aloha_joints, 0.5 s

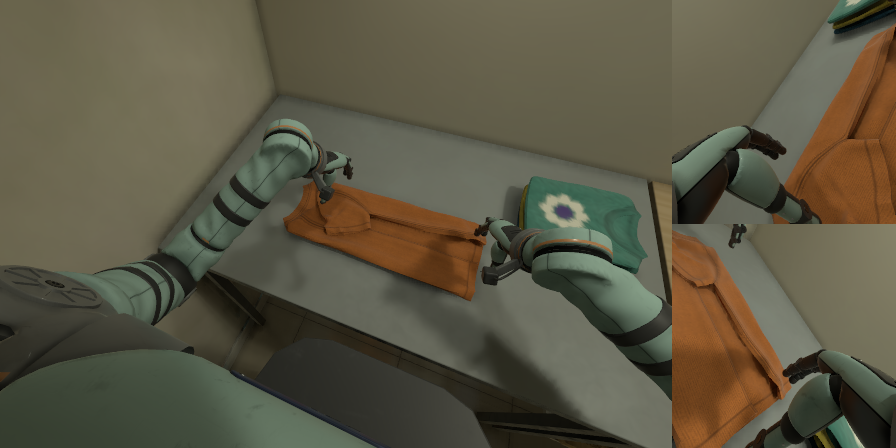R joints 34 42 -44 120 53 -91 71, 439 -122 71, 0 0 -100, 94 34 0, 80, tips 13 -7 104, 17 85 105, 4 85 105. L joints 22 28 -13 114 56 -100 45, 479 201 82, 0 0 -100, -96 27 0, 75, tips 13 3 105, 17 -82 106, 3 -86 105. Torso joints 276. Base. Head 22 53. Camera 107 28 589, 48 23 -85, 38 -92 -4
[0.377, 0.483, -0.235, 1.993, 0.984, -1.752, 0.790, 0.93, 0.013, 0.003, 0.105, 0.017, -0.082, 0.106, 0.003, -0.086, 0.105, 0.588, 0.741, -0.765, 2.100, 0.921, -1.580, 1.232, 0.99, 0.013, -0.007, 0.104, 0.017, 0.085, 0.105, 0.004, 0.085, 0.105, 0.276, 0.000, 0.000, 0.000, 0.391, 0.929]

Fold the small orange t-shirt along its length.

[0.517, 0.445, -0.329, 1.907, 1.099, -1.737, 0.643, 0.81, 0.013, 0.000, 0.105, 0.017, -0.078, 0.105, 0.003, -0.078, 0.105, 0.603, 0.849, -0.765, 2.115, 1.059, -1.389, 0.930, 0.82, 0.012, -0.002, 0.105, 0.017, 0.083, 0.106, 0.004, 0.082, 0.106, 0.276, 0.000, 0.000, 0.000, 0.391, 0.929]
